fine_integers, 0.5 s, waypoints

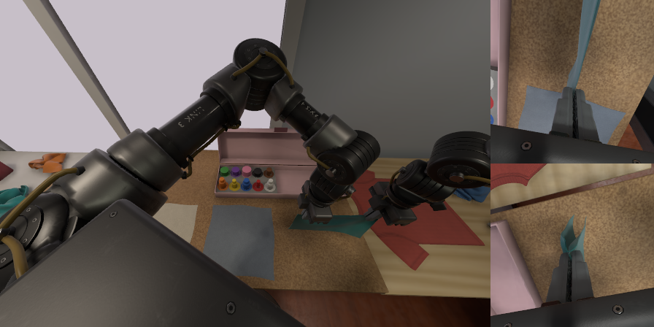R 522 -189 963, 5 3 -100, -88 -48 -6, 2. L 424 -10 963, 6 3 -100, -88 -48 -6, 2. Base. Head 30 47. Camera 119 39 1462, 59 34 -73, 50 -87 0
52226,-18891,96326,-26501,15767,-447,236,42408,-986,96320,-26548,15734,-489,247,0,0,0,5246,8192

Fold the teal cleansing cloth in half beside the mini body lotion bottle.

53102,-18311,97733,-26202,15582,-857,0,43273,-407,97666,-26257,15556,-802,492,-1,0,3,5235,8213
